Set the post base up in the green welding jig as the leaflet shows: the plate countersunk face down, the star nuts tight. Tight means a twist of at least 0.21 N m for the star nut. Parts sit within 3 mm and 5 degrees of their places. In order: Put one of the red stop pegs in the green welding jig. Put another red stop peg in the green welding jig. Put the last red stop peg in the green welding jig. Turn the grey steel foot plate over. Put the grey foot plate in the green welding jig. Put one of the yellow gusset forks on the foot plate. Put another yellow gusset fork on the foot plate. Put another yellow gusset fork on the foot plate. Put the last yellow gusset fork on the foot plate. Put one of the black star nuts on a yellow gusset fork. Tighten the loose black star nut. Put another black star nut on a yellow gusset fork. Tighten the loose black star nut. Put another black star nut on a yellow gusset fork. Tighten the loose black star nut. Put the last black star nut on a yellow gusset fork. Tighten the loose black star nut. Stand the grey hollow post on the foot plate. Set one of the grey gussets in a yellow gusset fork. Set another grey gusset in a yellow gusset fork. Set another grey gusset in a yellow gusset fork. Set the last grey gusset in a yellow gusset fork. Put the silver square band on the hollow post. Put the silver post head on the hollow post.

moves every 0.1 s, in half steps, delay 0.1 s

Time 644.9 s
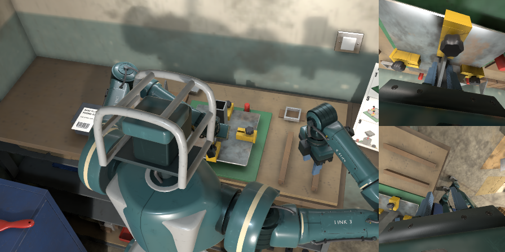C549 R565771431500600500529500404044e597739366 L497801493514585551404499528024e426731498

L493440478
L488418471
L468416481498500501500
L444430502495500504500
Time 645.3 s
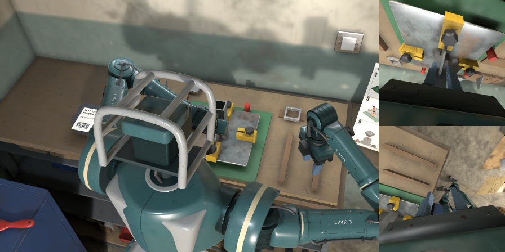C549 R565771431500600500529500404044e597739366 L496791489514585551404500528024e425725498

L423462528492500503500
L413496551491500502500
L411518562491500502500
L411526565491500504500
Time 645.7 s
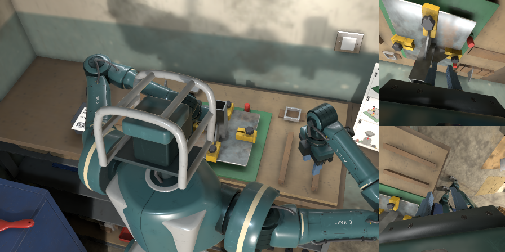C549 R565771431500600500529500404044e597739366 L480780493513587547404500528024e405721496

L415526567491500504500
L422526572492500503500
L432528579492500503500
L442528589491500504500e459508476
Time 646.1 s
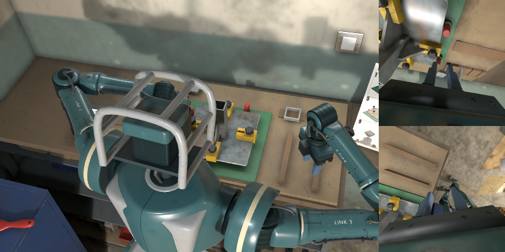C549 R565771431500600500529500404044e597739366 L464784505512590542404500528024e381726488

L456526598490500503500
L470524603491500502500
L477524605492500503500
L480524606492502503500
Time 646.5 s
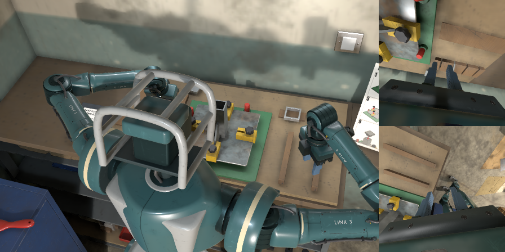C549 R565771431500600500529500404044e597739366 L452791528510594534404500529024e376728486

L480524603494502502500
L480522600494500502500
L483520583494500502500
L489514561497500502500
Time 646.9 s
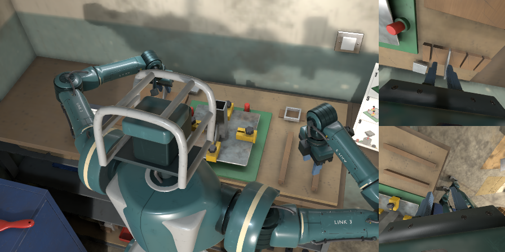C549 R565771431500600500529500404044e597739366 L448796547509595529404500529024e384730490

L497508535498500501500
hold
L501500502
L500498500
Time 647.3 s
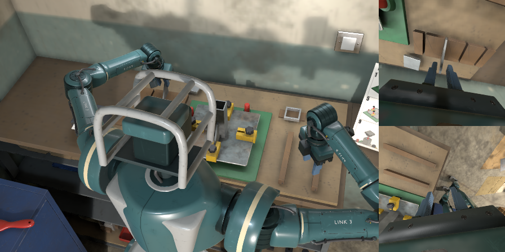C549 R565771431500600500529500404044e597739366 L446798559508596525404501529024e389731493

hold
L500512500
L500528500
L500542500
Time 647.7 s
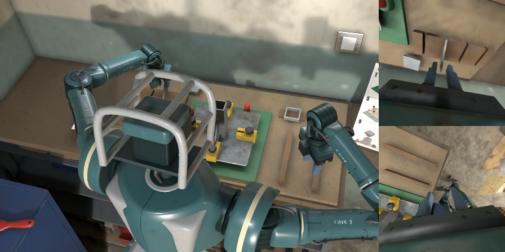C549 R565771431500600500529500404044e597739366 L446799559508596526404500529024e389732493

L500548500
L502542499e507512502
L500534497e507504502
L500518500e503504500
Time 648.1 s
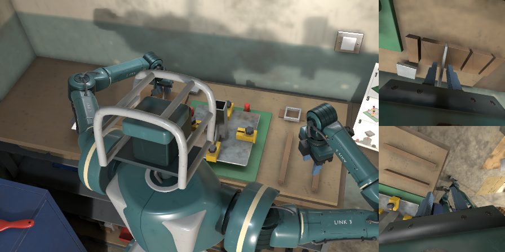C549 R565771431500600500529500404044e597739366 L446809559508596526404500529024e391735493

Le499504498
L500502500
hold
L500500500500500500476
hold
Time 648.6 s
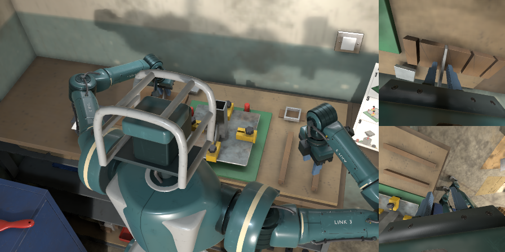C549 R565771431500600500529500404044e597739366 L446811559508596526404500529024e391736493

hold
hold
hold
hold
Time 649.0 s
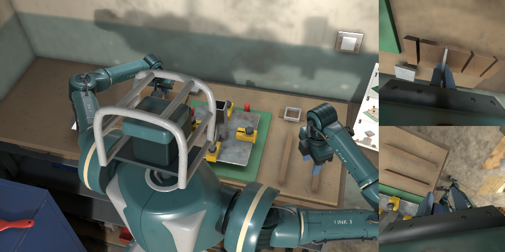C549 R565771431500600500529500404044e597739366 L446811559508596526404500529006e391736493

hold
L500486500
L503466500500498500500
L522446499500492500500
L548436494500482500500
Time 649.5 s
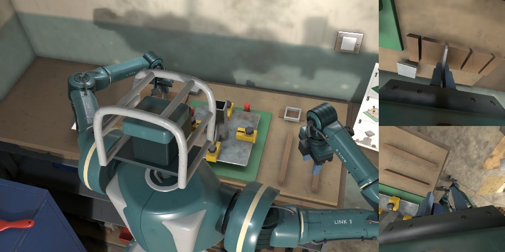C549 R565771431500600500529500404044e597739366 L446806559508596526404500528006e391735493

L577442489497472500500
L592458488496466501500
L596472488497464500500
L596478488497464500500e595482513
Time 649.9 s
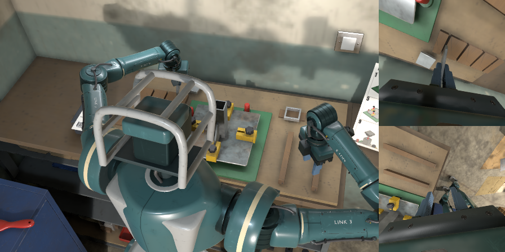C549 R565771431500600500529500404044e597739366 L463796557502597525400500507006e402730496

L596478488496464498500e602484508
L598476486497464500500e607496502
L596478485497464500500e608504493
L596478485497464500500e615502483
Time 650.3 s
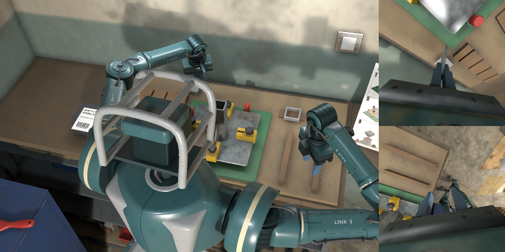C549 R565771431500600500529500404044e597739366 L484791554495597522402500480006e423728498

L590478477499462498500e610498477
L582478466500462500500
L568476451500464500500
L557476439501464502500
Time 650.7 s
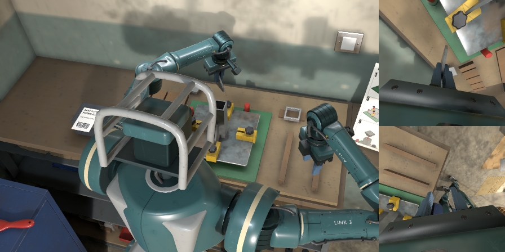C549 R565771431500600500529500404044e597739366 L503787548490598518412500453006e446728493

L543478425501464502500
L536478412501464502500
L531478409502464503500
L529478405502462503500
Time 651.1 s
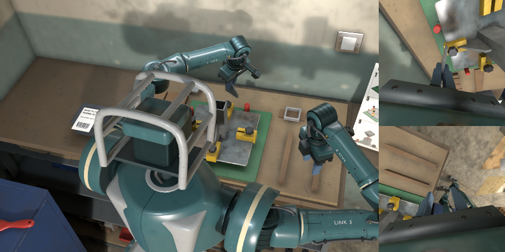C549 R565771431500600500529500404044e597739366 L512782531484597516427499431006e453725490

L529478405501462502500
L529478405501462502500
L527482407502462503500
L523484407502462503500
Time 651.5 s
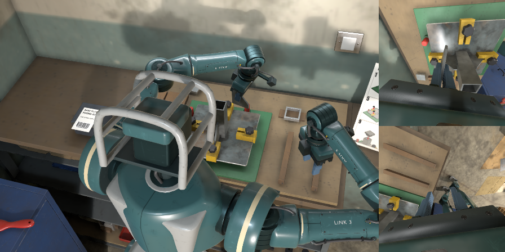C549 R565771431500600500529500404044e597739366 L518777511477597513449499414006e457721487

L505506421501468502500
L481534442501474502500
L467548470500482503500
L468544494
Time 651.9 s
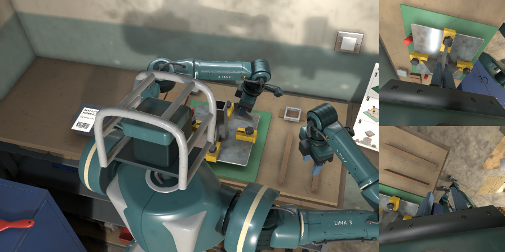C549 R565771431500600500529500404044e597739366 L517781495473596509469500405006e458720486

L481526504
hold
L498500501
hold
hold
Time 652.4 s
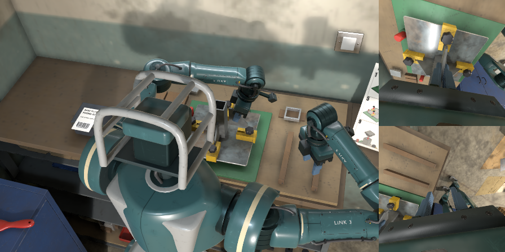C549 R565771431500600500529500404044e597739366 L514786496472596508471500404006e455723489

L494504502
L486510505
L485520506497498500500
L491528504
L496530501500500500500
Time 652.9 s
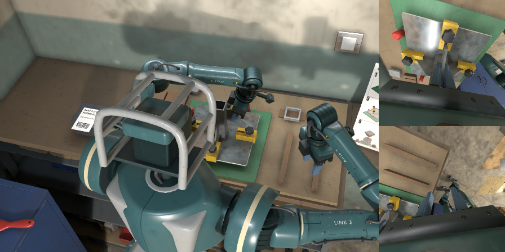C549 R565771431500600500529500404044e597739366 L511788497472596507471499404006e453724490

L499522498
L500512500
hold
hold
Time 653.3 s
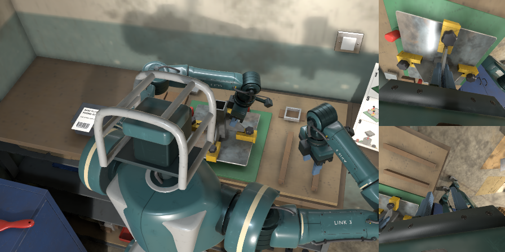C549 R565771431500600500529500404044e597739366 L511793497472596507471499404006e453726490

hold
L500502500
L500506500
L500510500
L500512500
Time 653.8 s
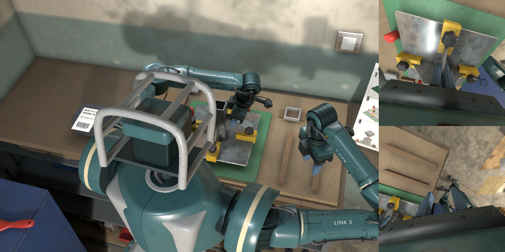C549 R565771431500600500529500404044e597739366 L511794497472596507471499404006e453727490

L499512498
L499510498
L500510500
L500510500
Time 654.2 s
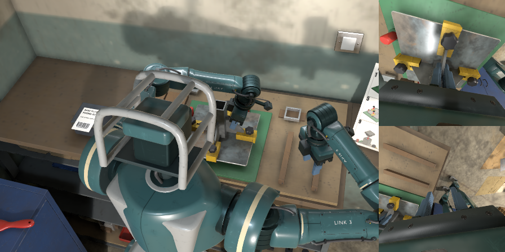C549 R565771431500600500529500404044e597739366 L511797497472596507471499404006e453728490

L500510500
L500510500
L500510500
L500510500
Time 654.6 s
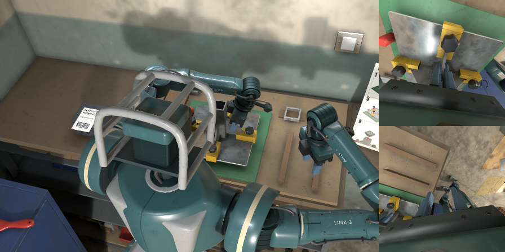C549 R565771431500600500529500404044e597739366 L511799497472596507472499404006e453729490

L500510500
L500512500
L500514500
L501500502
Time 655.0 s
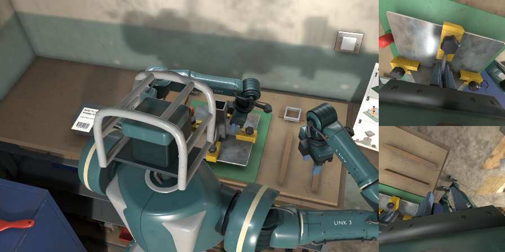C549 R565771430500600500529500404044e597739366 L511801497472596508472499404006e453730490

L500500500
hold
hold
hold
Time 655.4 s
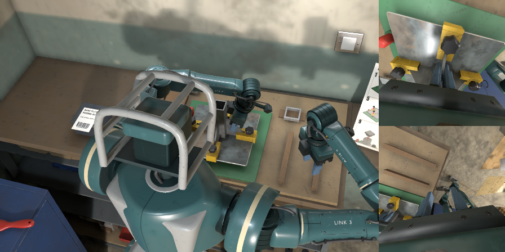C549 R565771431500600500529500404044e597739366 L511801497472596507471499404006e453730490

hold
L500500500500500500518
hold
hold
hold
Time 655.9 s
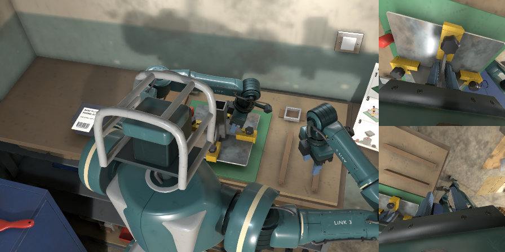C549 R565771431500600500529500404044e597739366 L511801497472596507471499404021e453730490

hold
L500486500
L500466500
L500438500
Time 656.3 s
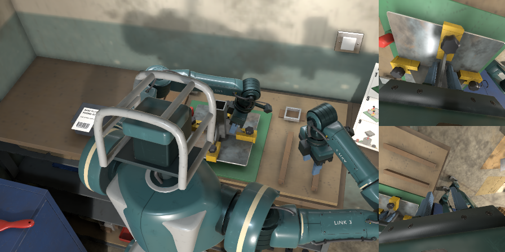C549 R565771431500600500529500404044e597739366 L511800497472596507471499404024e453730490

L500414500
L501398502
L501392502
L491394502
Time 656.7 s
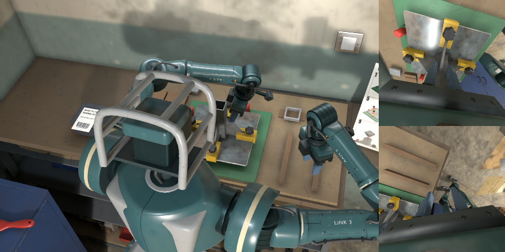C549 R565771431500600500529500404044e597739366 L511783497473596508471499404024e452721490

L477400500499500498500e472434493
L449424499498498494500e438436504
L420458498497498490500e402460519
L402492496496498488500
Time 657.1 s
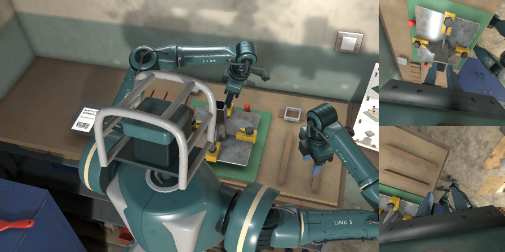C549 R565771431500600500529500404044e597739366 L508763497474596507471499404024e445708489

L395512497496496488500
L395522494496496488500
L395524494496498488500
L395524497496498488500
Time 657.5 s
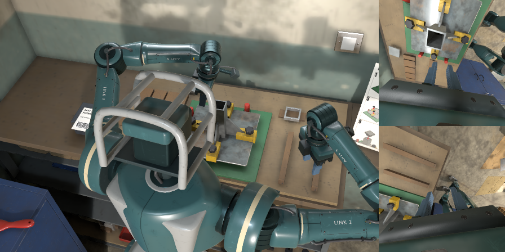C549 R565771431500600500529500404044e597739366 L484762496484599504474500404024e418708494

L395524497493496488500
L396522496494496489500
L401520495497498490500e384532460
L419518496497498490500e405526457
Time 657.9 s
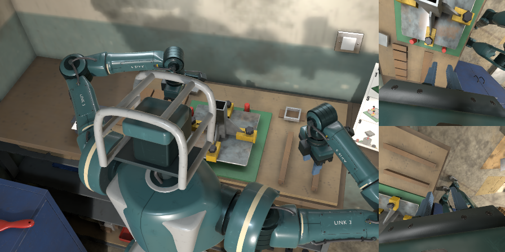C549 R565771431500600500529500404044e597739366 L461767495494600501476499403024e390715490

L439512499
L464506499498500497500
hold
hold
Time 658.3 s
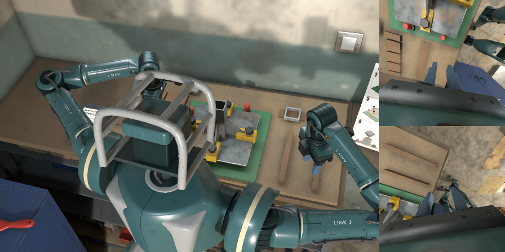C549 R565771431500600500529500404044e597739366 L448770495500600499476499403024e374720483

hold
L500502500 B500500505
B500500516
B500500530
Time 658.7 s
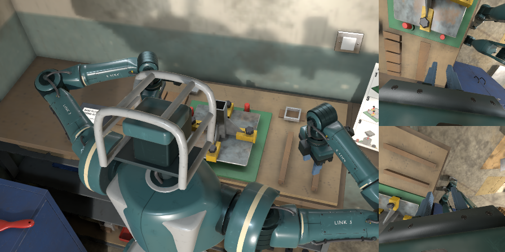C549 R565771431500600500530500405044e597739367 L447770495499600499477499403024e374720482

B500500544
B500500556
B500500565
B500500571
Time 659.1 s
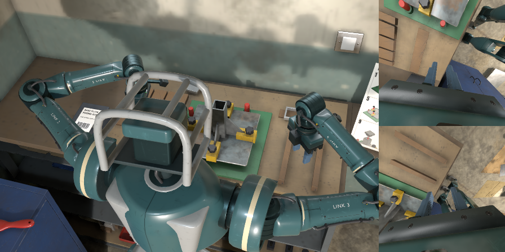C549 R558771443500600500541500409044e598739383 L434770492500600499489499401024e362720471

B500500573
B500500573
B500500570
B500500563
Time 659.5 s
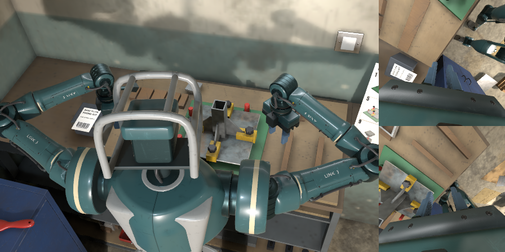C549 R545771460500600500558500418044e594739413 L413770484500600499508499400024e345720447

B500500555
B500500543
B500501530
B500501515
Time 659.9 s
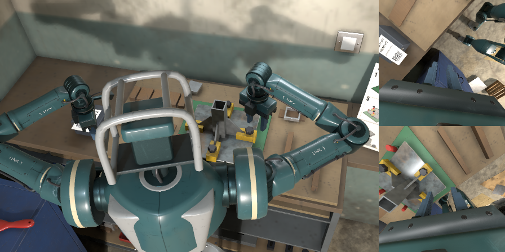C549 R528771474500600500573500431044e587739434 L394770473500600499527499404024e336720426

hold
hold
hold
hold
